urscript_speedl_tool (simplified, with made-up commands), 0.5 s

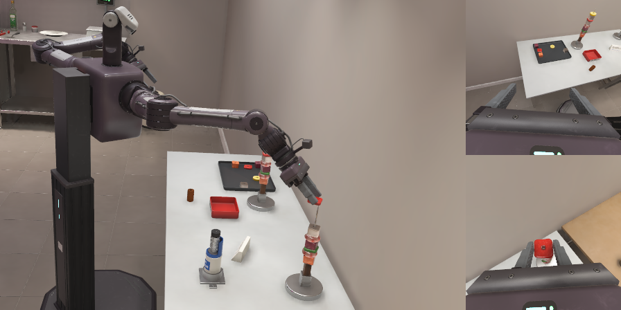R 305 622 1303, 68 68 -27, -36 0 -93, 39. L -347 576 2311, 73 67 -15, -21 0 -98, 110. Base. Camera 950, 4 37 93, 100 -10 0

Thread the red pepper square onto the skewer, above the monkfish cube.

right: speedl(in_tool([0.004, 0.001, 0.024, 0.00, 0.00, 0.00]), a=5)
right: rq_move(168)
left: speedl(in_tool([0.000, 0.000, -0.001, 0.00, 0.00, 0.00]), a=5)
left: rq_move(0)
set_base([0.000, 0.000, 0.000])
